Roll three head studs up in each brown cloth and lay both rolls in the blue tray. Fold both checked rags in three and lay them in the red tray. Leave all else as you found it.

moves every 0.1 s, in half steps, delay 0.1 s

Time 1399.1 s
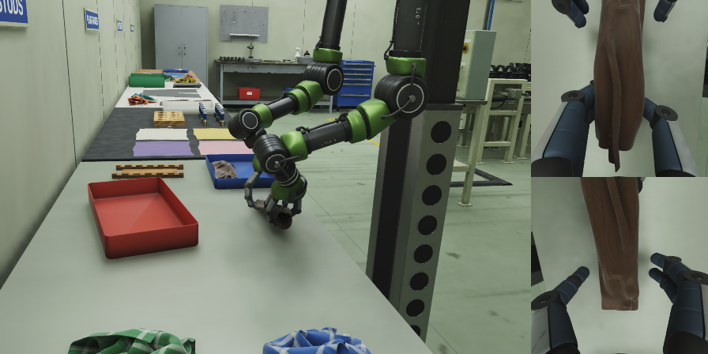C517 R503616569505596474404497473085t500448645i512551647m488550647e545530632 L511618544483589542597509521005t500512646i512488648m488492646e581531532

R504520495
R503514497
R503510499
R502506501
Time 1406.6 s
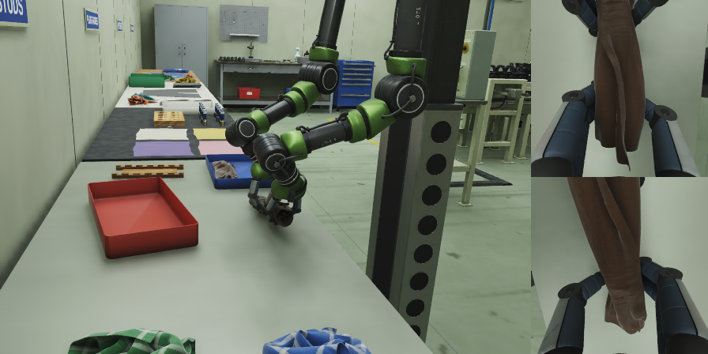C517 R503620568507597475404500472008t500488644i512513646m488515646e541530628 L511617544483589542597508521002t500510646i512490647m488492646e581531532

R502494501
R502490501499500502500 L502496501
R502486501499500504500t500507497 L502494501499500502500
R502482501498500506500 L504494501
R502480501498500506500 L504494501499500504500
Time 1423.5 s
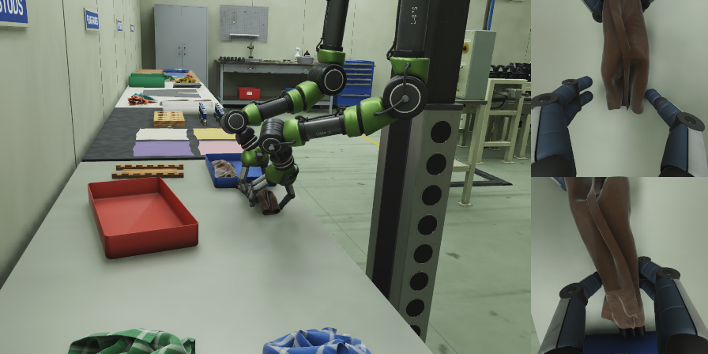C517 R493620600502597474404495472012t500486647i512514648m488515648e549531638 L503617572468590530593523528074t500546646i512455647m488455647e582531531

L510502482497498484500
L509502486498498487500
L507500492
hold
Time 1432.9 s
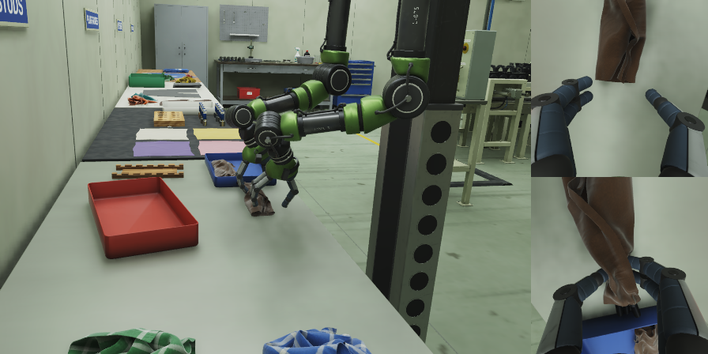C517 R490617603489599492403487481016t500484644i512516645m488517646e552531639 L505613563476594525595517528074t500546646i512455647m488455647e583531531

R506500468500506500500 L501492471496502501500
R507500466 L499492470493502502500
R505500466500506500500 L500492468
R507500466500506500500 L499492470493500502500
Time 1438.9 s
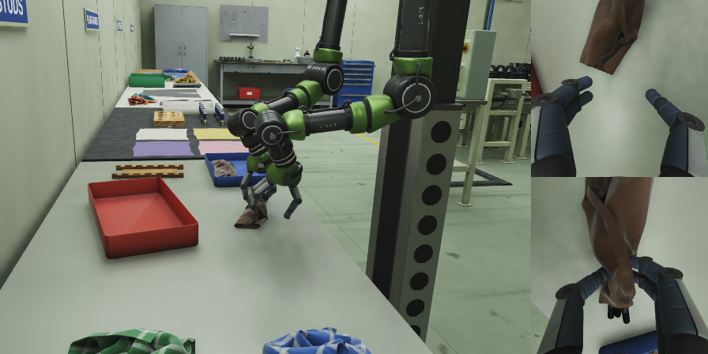C517 R494617578488599495401488496015t500483646i512516647m488516647e545531633 L505610537475596516595521521074t500546646i512455647m488455647e585531533

hold
hold
hold
hold
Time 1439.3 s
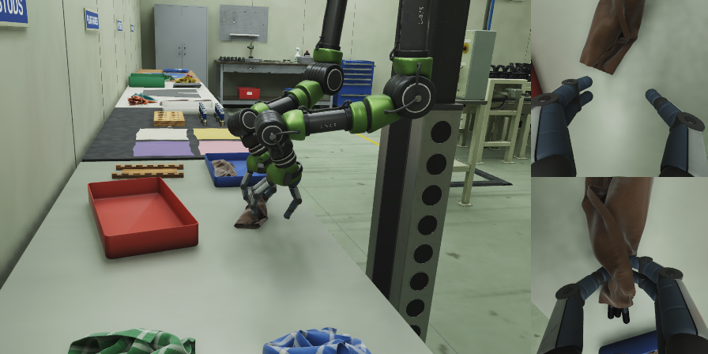C517 R494617578488599495401488496015t500483646i512516647m488516647e545531633 L505610537475596516595521521074t500546646i512455647m488455647e585531533

hold
hold
hold
hold
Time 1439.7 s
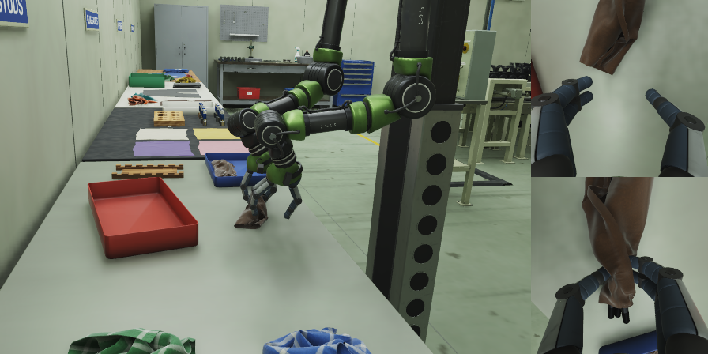C517 R494617578488599495401488496015t500483646i512516647m488516647e545531633 L505610537475596516595521521074t500546646i512455647m488455647e585531533

hold
hold
Rt500495500i500506500m500505500
Rt500483500i500517500m500517500
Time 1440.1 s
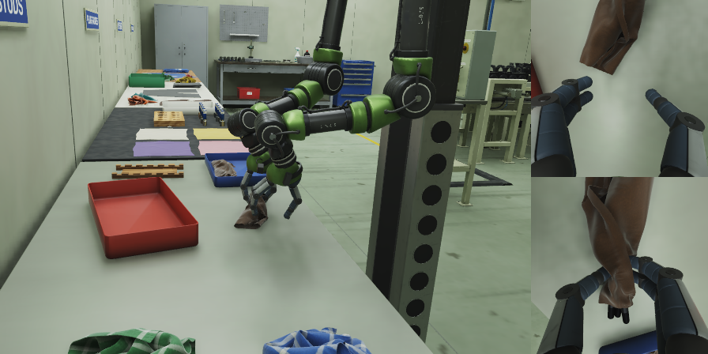C517 R494617578488599495401488496015t500483646i512516647m488516647e545531633 L505610537475596516595521521074t500546646i512455647m488455647e585531533

Rt500477500i500522500m500522500
Rt500481500i500520500m500520500
Rt500489499
hold
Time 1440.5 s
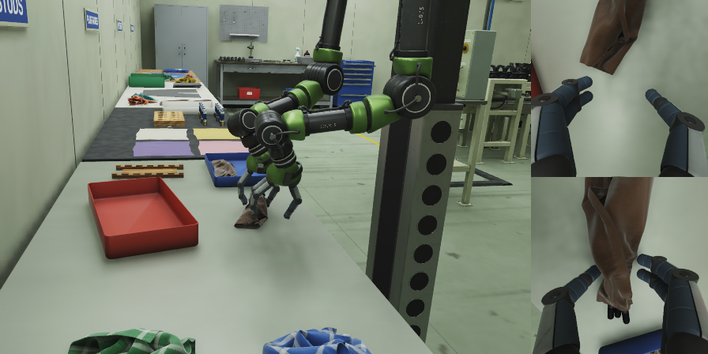C517 R494617578488599495401488496059t500461646i512537647m488537647e545531633 L505610537475596516595521521074t500546646i512455647m488455647e585531533

hold
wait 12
R501492503499500502500 L497496509t500509500i500491500m500491500
R501484503497502503500 L494496517499502502500t500513500i500487500m500487500
R502476507496502505500 L488494530499504504500
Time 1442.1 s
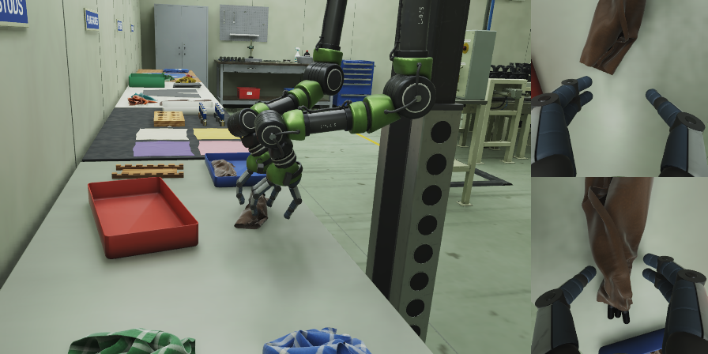C517 R494617578488599494401488496066t500458645i512541647m488540647e546531633 L505610537475596516595521521083t500551646i512450647m488450647e585531532

R503474511496504507500 L483496539498506506500
R503476522494504506500 L479496546498508506500
R504482533492506504500 L477496549497508503500
R507486549492508504500 L477496551497510503500
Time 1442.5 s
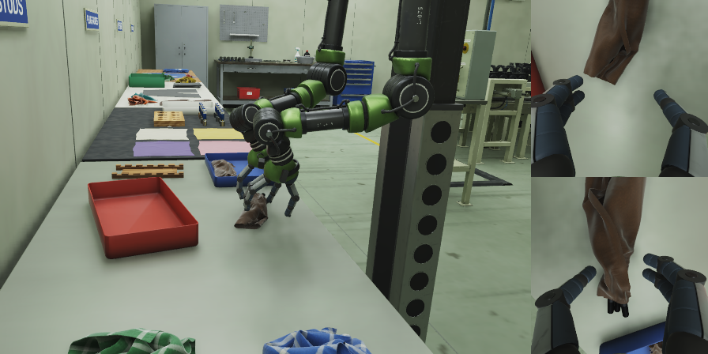C517 R494613579485598492401484498066t500458645i512541647m488540647e550531637 L502609543474595515595524518100t500559646i512442647m488442647e583531532

R509490562492508504500 L477496551497510503500
R511492569492508504500 L477498549499510504500
R511496569491508501500 L477498549499510502500
R510498564492508499500 L477500549500510500500
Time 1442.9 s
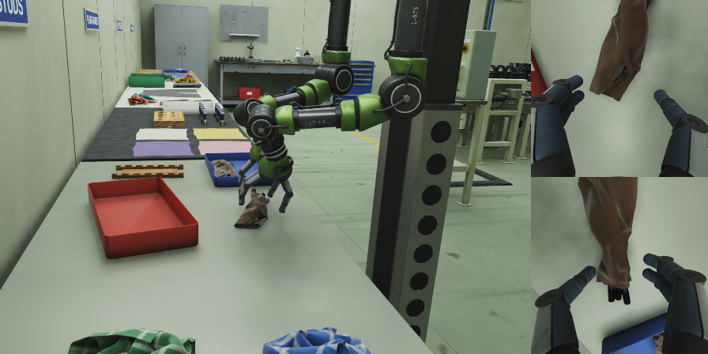C517 R495612587483598489401483502066t500458645i512541647m488540647e556531641 L499609550473595515596525513100t500559646i512442647m488442647e581531532

R510500558494510498500 L479504550498510499500
R508502553494510498500 L479506550498510499500
R509506549495512496500 L481508551499510497500
R508506540497510497500 L483506545499508497500
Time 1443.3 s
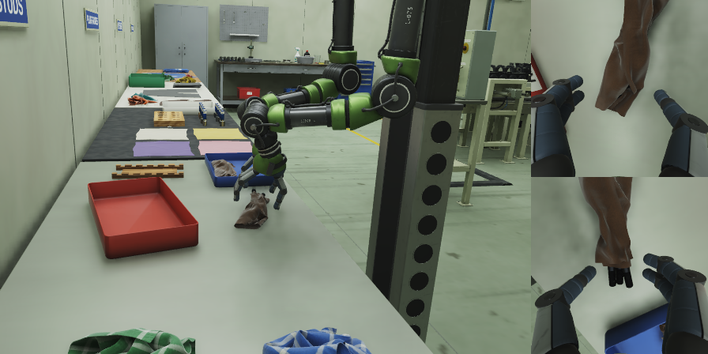C517 R496612597483598486402484508066t500458645i512541647m488540647e562531644 L495610558474595516596525508100t500559646i512442647m488442647e575531532

R506506532497508497500 L489504534499506497500
R506504519 L493502521
L496500511500502500500
R503500503
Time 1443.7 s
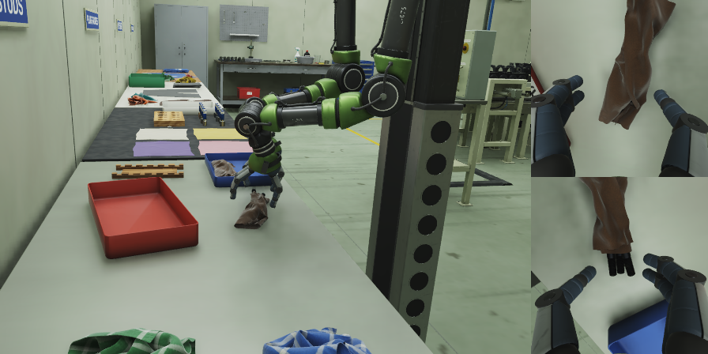C517 R497613602484597484402486513066t500458645i512541647m488540647e565530644 L493611564476596516597524504100t500559646i512442647m488442647e570531534

hold
hold
R500502500 L503504499501500498500
R500506500501500498500 L503508499501502496500
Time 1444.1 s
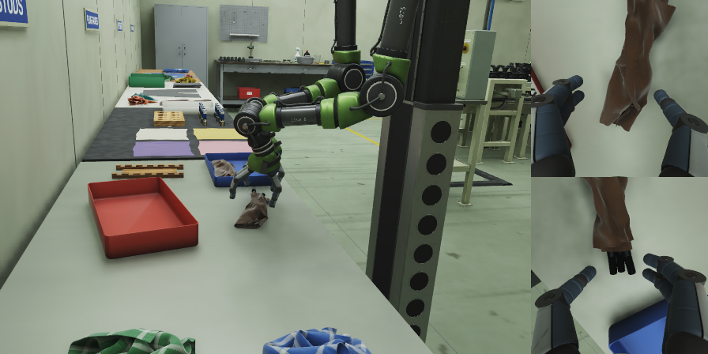C517 R497613603484597484402486513066t500458645i512541647m488540647e565530644 L492611564476596516597524504100t500559646i512442647m488442647e570531534

R500512500 L500516500500502494500
R500516500499500496500 L500522500501504492500
R500518500500502494500 L500528500501504490500
R502518501500502494500 L500528500502504488500
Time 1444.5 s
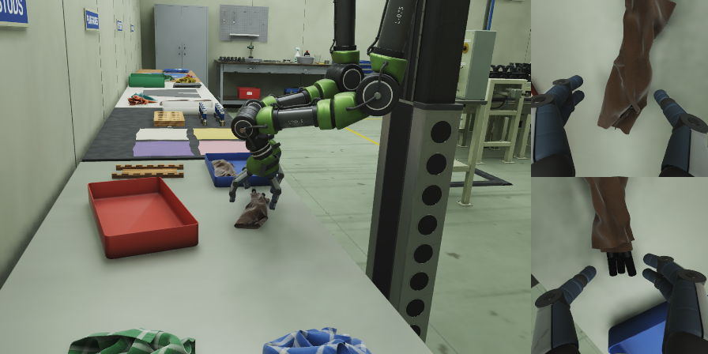C517 R497615603486598484402488513066t500458645i512541647m488540647e563531643 L492614564480597517598520502100t500559646i512442647m488442647e566530535

R502516501 L500524500501504490500
R502514501499500496500 L500518500501502492500
hold
hold
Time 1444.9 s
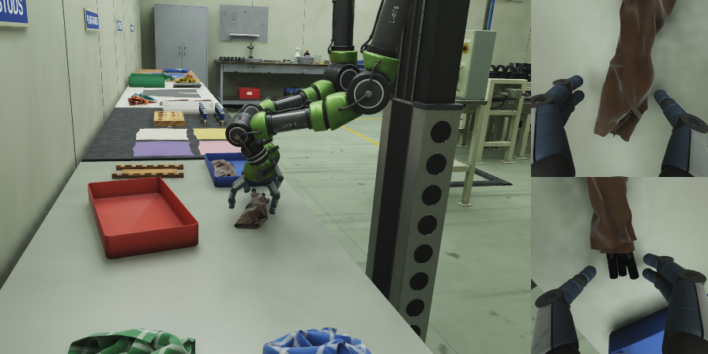C517 R497618603489598484401491514066t500458645i512541647m488540647e562531643 L492617564485597518599515501100t500559646i512442647m488442647e562530536

L502502501
hold
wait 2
Rt500504501i500496500m500496500 Lt500497500i500504500m500504500
Rt500512501i500488500m500488500 Lt500489500i500511500m500511500
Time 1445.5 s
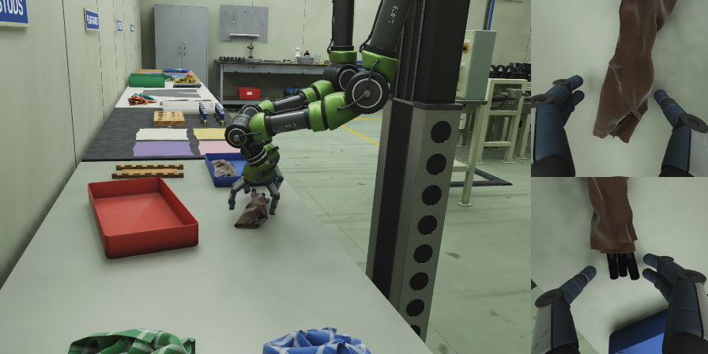C517 R497618603489598484401491513064t500459645i512540647m488540647e561531642 L492618564485597518599515501099t500558646i512443647m488443647e561530536

Rt500512500m500488500 Li500511500m500512500
Rt500512500i500488500m500487500 Lt500489500i500511500m500511500
Rt500512499i500487499m500500499 Lt500489500i500512500m500512500
Rt500502499i500499499m500499499 Lt500489500i500512500m500512500
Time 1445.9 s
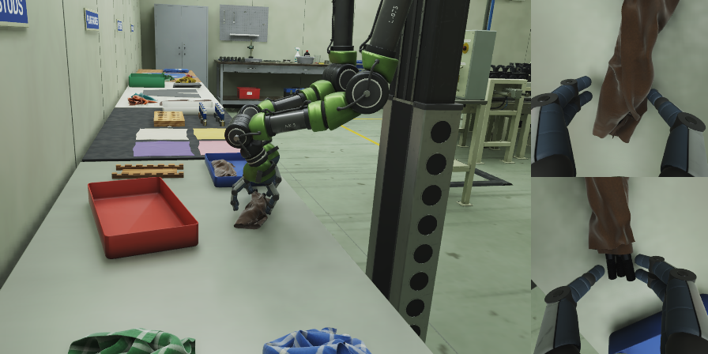C517 R497618603489598484401491513039t500472646i512528647m488528647e561531642 L492618564485597518599515501074t500547646i512455647m488455647e561530536

Rt500501499i500500499m500497499 Lt500489500i500512500m500512500
Rt500500499m500496499 Lt500488500i500512500m500512500
Rt500505499i500496499m500492499 Lt500488500i500512500m500512500
Rm500494499 Lt500487500i500512500m500512500
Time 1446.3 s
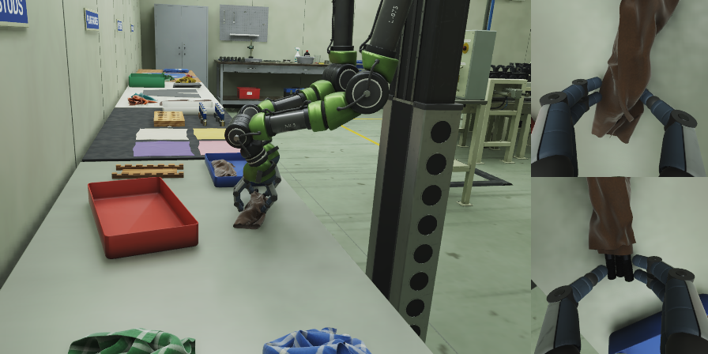C517 R497618603489598484401491513034t500475645i512526646m488527646e561531642 L492618564485597518599515501046t500532646i512469647m488469647e561530536

Rt500504499i500496499m500495499 Lt500496499i500503499m500503499
Rt500503500i500496500m500496500 Lt500493498i500506499m500506499
Rt500503500 Lt500492497i500506498m500506498
Rt500503500i500497500m500497500 Li500506499m500506499
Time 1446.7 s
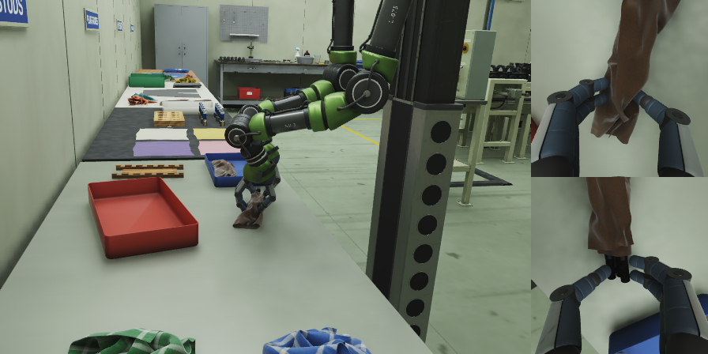C517 R497618603489598484401491513023t500480644i512521645m488521646e561531642 L492618564486597518599515501025t500521644i512479646m488479646e561530536

Rt500503500i500497500m500497500 Lt500496499
Rt500503500i500497500m500496500 Lt500498500i500502500m500502500
Lt500498500i500502500m500502500
Rt500497501i500501501m500501501 Lm500502500
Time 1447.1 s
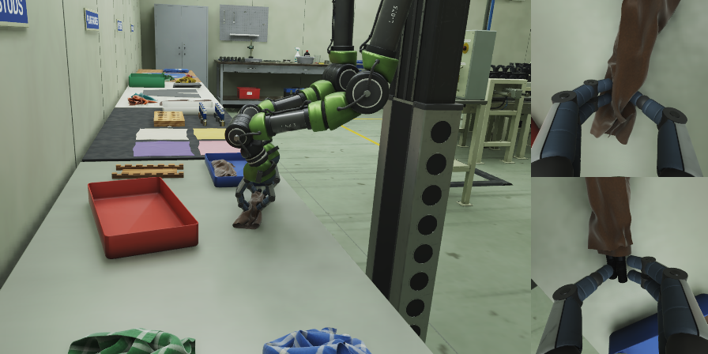C517 R497618603489598484401491513018t500483644i512518645m488518646e561531642 L492618564486597518599515501018t500517644i512483645m488482645e561530536

Rt500495502i500502501 L498500499
hold
Rt500497501 Lt500500501i500499501m500501500
Lt500501501m500500501
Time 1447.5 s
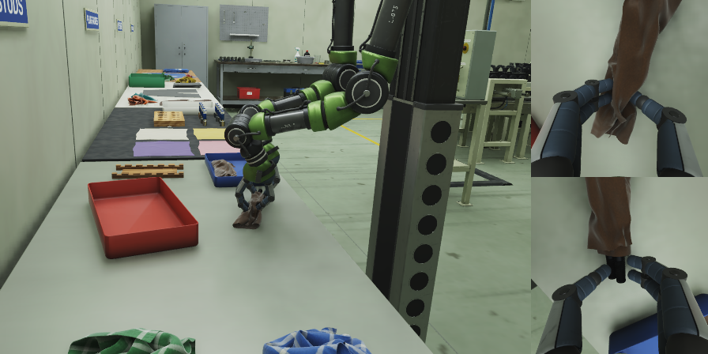C517 R497618603489598484401491513023t500479646i512519646m488519647e561531642 L492618564486597518599515501017t500517644i512484645m488483646e561530536

Lt500501501i500498501
L500500500i500499500
hold
L498500499
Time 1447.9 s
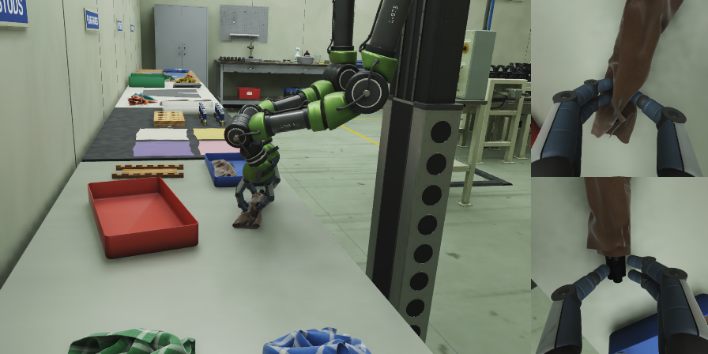C517 R497618603489598484401491513024t500478646i512519646m488519647e561531642 L492618564486597518599515501019t500518645i512482646m488482647e561530536

Rt500501500 Lt500501501
hold
hold
Rt500502500 L500502500
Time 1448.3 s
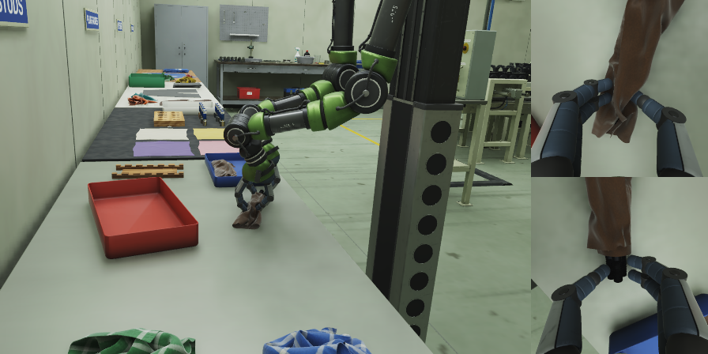C517 R497618603489598484401491513024t500478646i512519646m488519647e561531642 L491618564486597518599514501020t500520645i512482646m488482647e560530536

hold
hold
Rt500501499 L500502500
hold
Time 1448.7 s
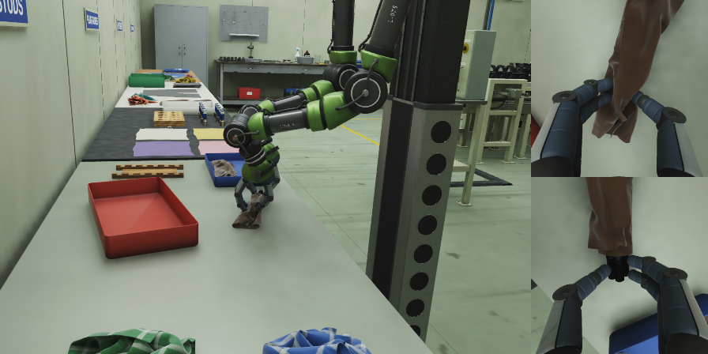C517 R497618603489598484401491513022t500479646i512519646m488519647e561531642 L491618564486597518599514501021t500520646i512482646m488482647e560529536

hold
L501500498
hold
hold
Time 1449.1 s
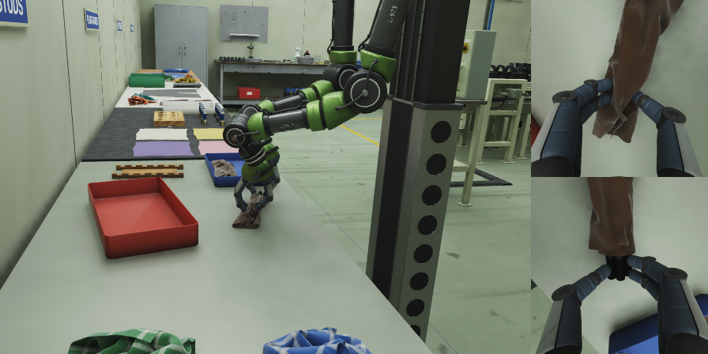C517 R497618603489598484401491513023t500479645i512519646m488520647e561531642 L491618564486597518599515501021t500520646i512482646m488482647e560529536

Rt500501500
hold
hold
Rm500498499
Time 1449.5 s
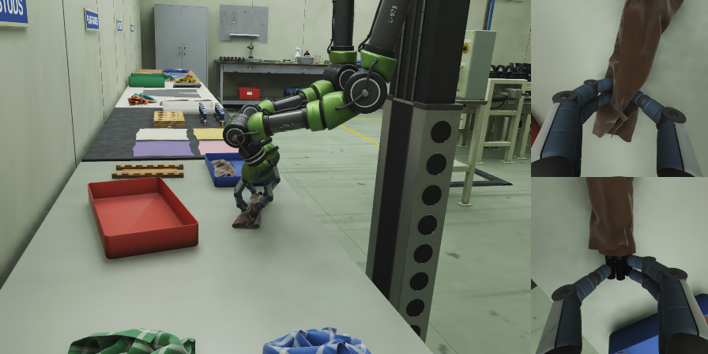C517 R497618603489598484401491513023t500479645i512519646m488521647e561531642 L491618564486597518599515501021t500520646i512482646m488482647e560529536

hold
hold
hold
Rm500497499
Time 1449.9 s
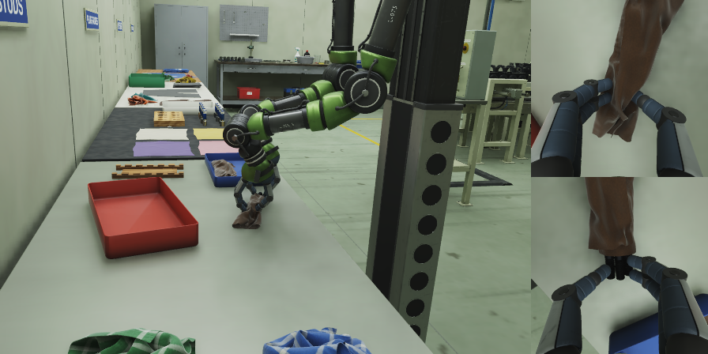C517 R497618603489598484401491513024t500479645i512519646m488521647e561531642 L491618564486597518599515501021t500520646i512482646m488482647e560529536

hold
hold
Rt500502500m500496499
hold
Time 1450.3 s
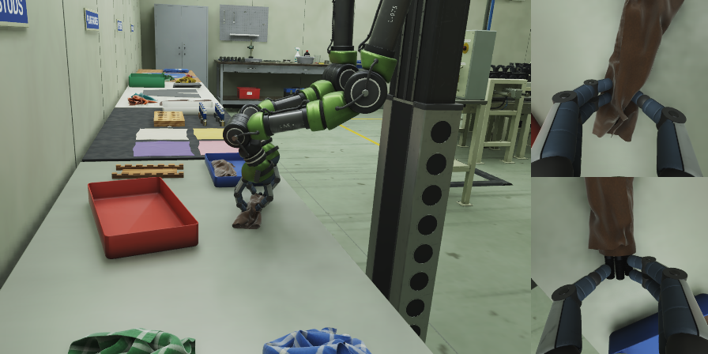C517 R497618603489598484401491513024t500479645i512519646m488521647e561531642 L491618564486597518599515501021t500520646i512482646m488482647e560529536

hold
hold
hold
Rm500496499
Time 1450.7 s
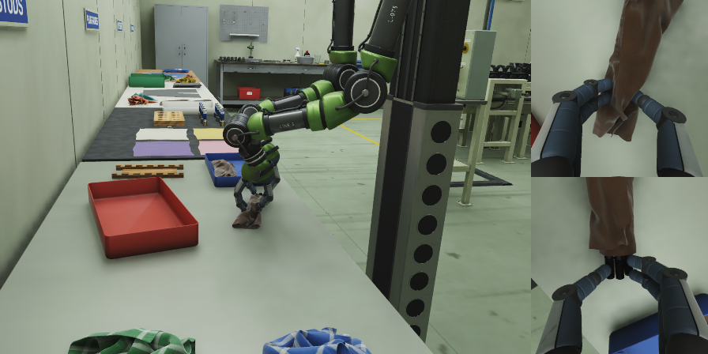C517 R497618603489598484401491513023t500479646i512519646m488520647e561531642 L491617564485597518599515501021t500520646i512482646m488481647e560529536

hold
Rm500495499
hold
hold
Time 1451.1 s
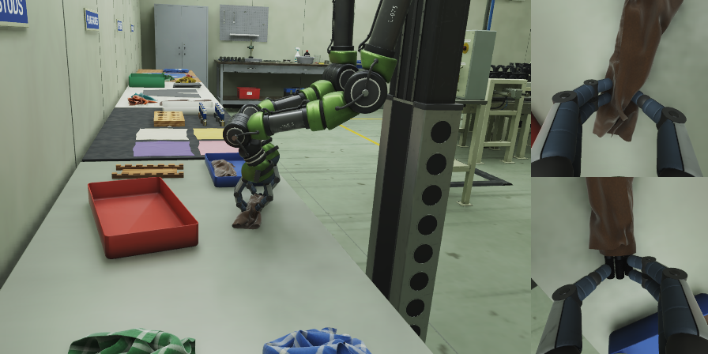C517 R497618603489598484401491513023t500479646i512519646m488520646e561531642 L491617564485597518599515501021t500520646i512482646m488481647e560529536

hold
hold
hold
hold
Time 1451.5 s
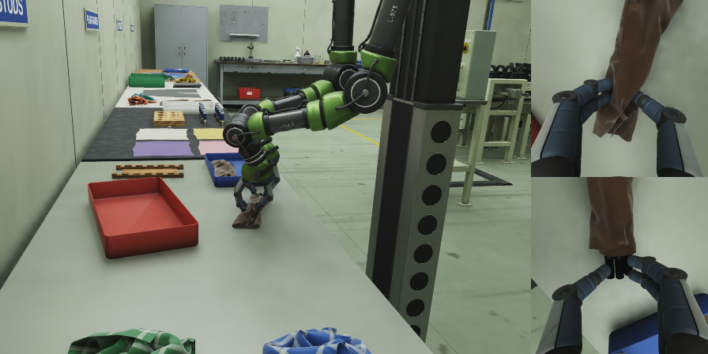C517 R497618603489598484401491513023t500479646i512519646m488519646e561531642 L491617564485597518599515501021t500520646i512482646m488482647e560529536

hold
hold
Rm500497500
hold
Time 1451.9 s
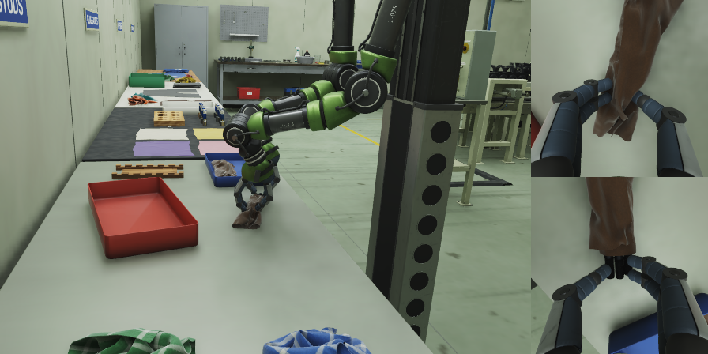C517 R497618603489598484401491513022t500479646i512519646m488519646e561531642 L491617564485597518599515501021t500520646i512482646m488482647e560529536

Rt500502499
hold
R503502499t500498499i500504500m500501500
R503498499m500502500
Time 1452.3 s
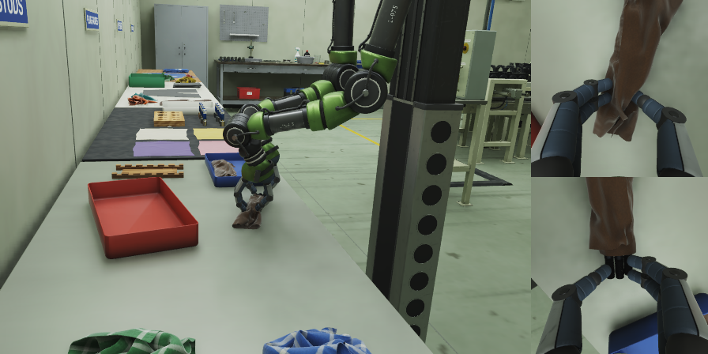C517 R497617603489598484401491513022t500479645i512519646m488519646e561531642 L491617564485597518599515501021t500520646i512482646m488482647e560529536

R503490499t500497500m500503500
R502480501m500503500
R502474501500502500500
R502476501501512498500
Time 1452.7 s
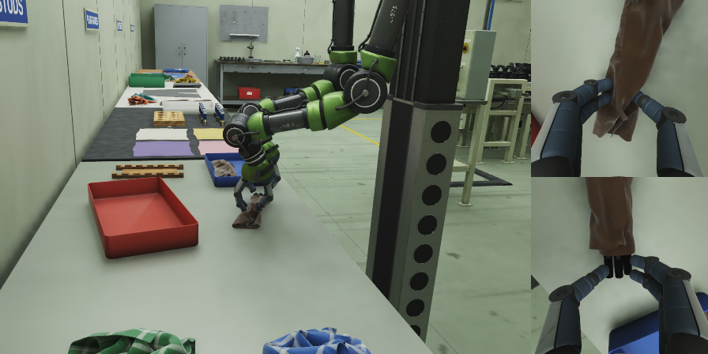C517 R497616603489598484401491513028t500477645i512523646m488522646e562531643 L491617564485597518599515501021t500520646i512482646m488482646e560529536

R502482501501522496500m500501500
R501486503502532494500
R501488504502538494500
R500490506503540492500
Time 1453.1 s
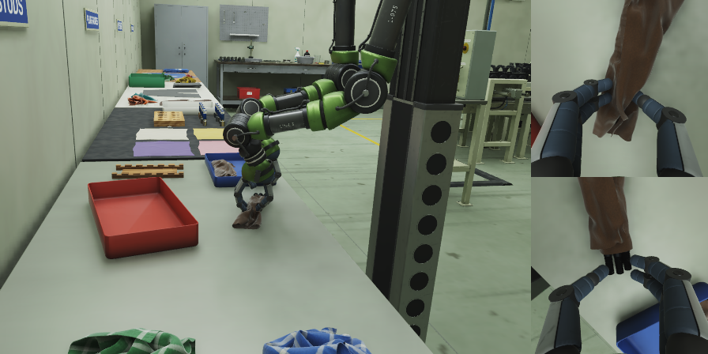C517 R497613603489599487404493527029t500476645i512523646m488523647e563531643 L491617564485597518599515501021t500520646i512482646m488482646e560529536

R502492507501542492500
R501492509501542492500
R501494509503542492500
R499494508502542494500
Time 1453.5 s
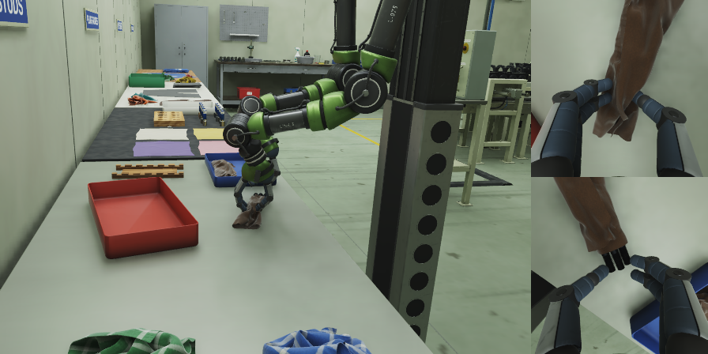C517 R497612604491599489411497546029t500476645i512523646m488523647e565530643 L491617564485597518599515501021t500520646i512482646m488482646e560529536

R501496509503542492500
R499496508498542493500
R502498507495540490500
R502500507490540491500
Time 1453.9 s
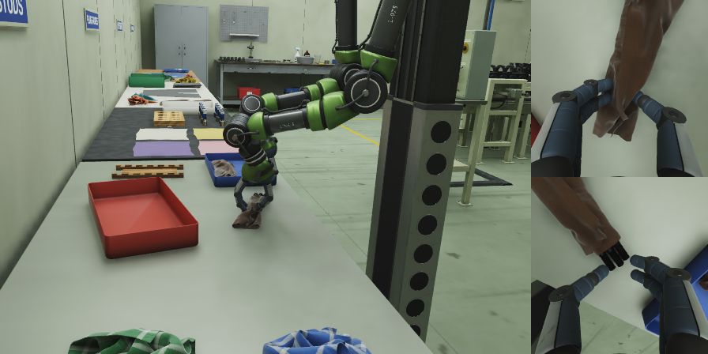C517 R497611605493599492423500564029t500476645i512523646m488523647e567530643 L491617564485597518599515501021t500520646i512482646m488482646e560529536

R503500505487538489500
R503502505485538489500
R503502505483536488500
R503502505483538488500
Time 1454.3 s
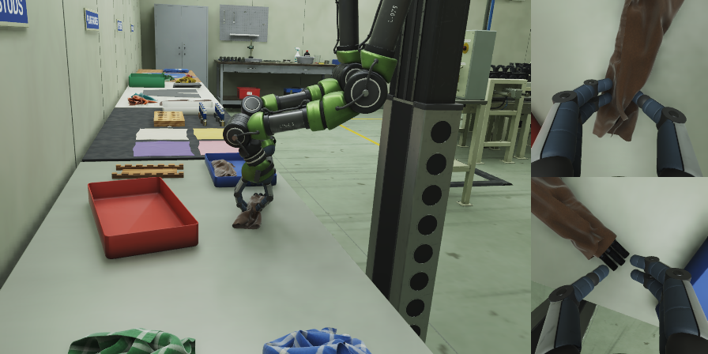C517 R497611606497599486439509578029t500476645i512523646m488523647e568530642 L491617564485597518599515501021t500520646i512482646m488482646e560529536

R503502505483538488500
R503502505483538488500
R503504505483536488500
R504506506483536488500
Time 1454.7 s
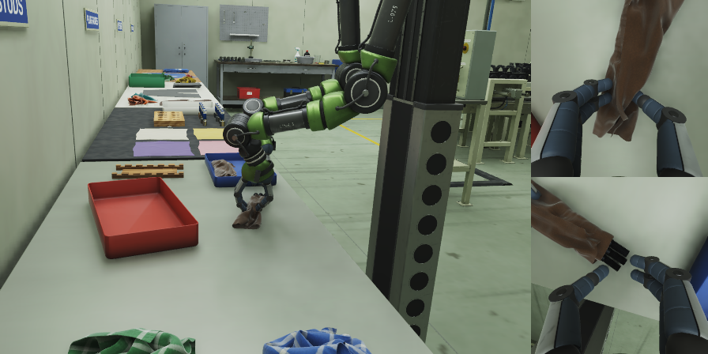C517 R497612607499597477457520588029t500476645i512523646m488523647e570530641 L491617564485597518599515501021t500520646i512482646m488482646e560529536

R504506506483536488500
R505506504483538488500
R503506503483538488500
R503506503483538488500
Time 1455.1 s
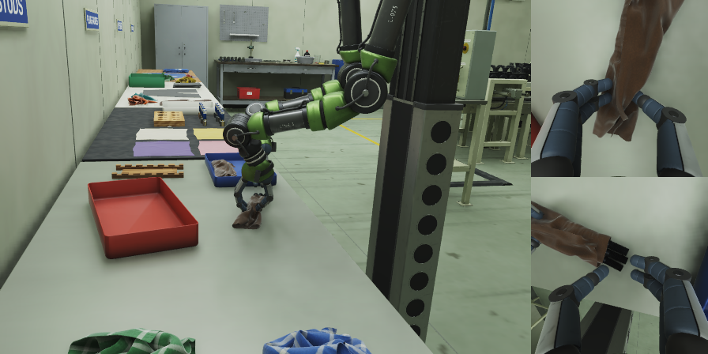C517 R498613607501595468476531592029t500476645i512523646m488523647e571530639 L491617564485597518599515501021t500520646i512482646m488482646e560529536

R501508503483536488500
R504510501482536490500
R502514501483534494500
R503516499484534497500
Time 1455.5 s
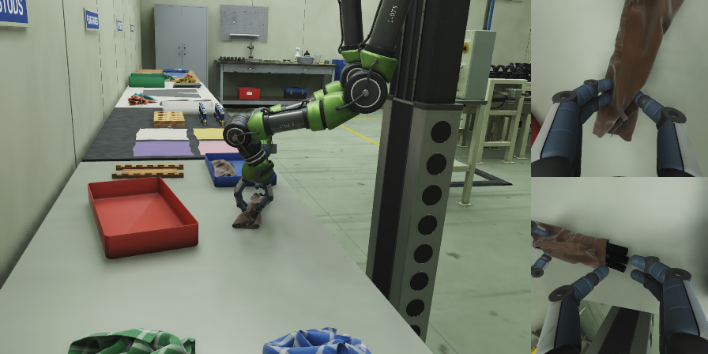C517 R498614607499591459497541591029t500476645i512523646m488523647e573529637 L491617564485597518599515501021t500520646i512482646m488482646e560529536

R503520497485532499500
R503518497487528500500
R501516496489522501500
R501510498494514500500
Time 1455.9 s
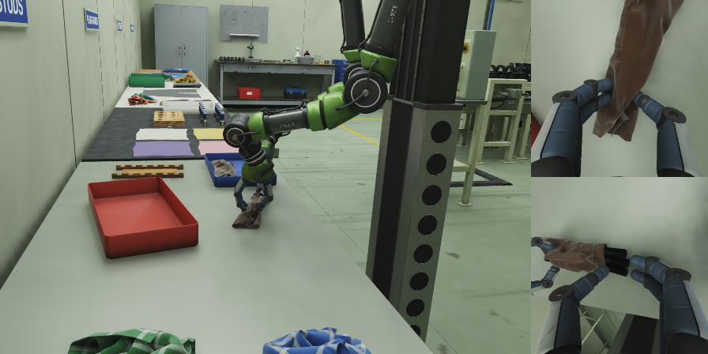C517 R498617607493588453512548587029t500476645i512523646m488523647e574529636 L491617564485597518599515501021t500520646i512482646m488482646e560529536

hold
hold
hold
hold
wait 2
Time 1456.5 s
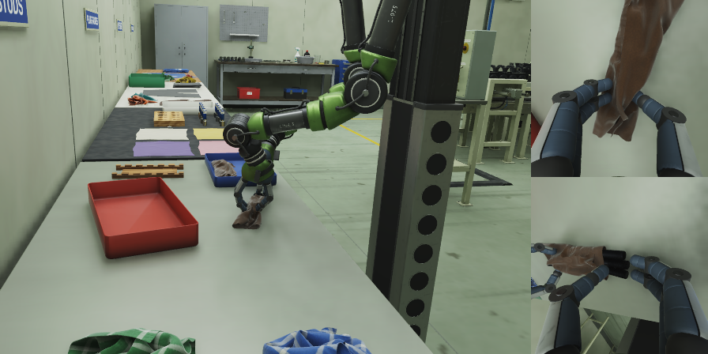C517 R498618606491587451516550585029t500476645i512523646m488523647e575529635 L491617564485597518599515501021t500520646i512482646m488482646e560529536

R501498498
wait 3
R501500498
R499500497
R496500494
R494500494
R494500492
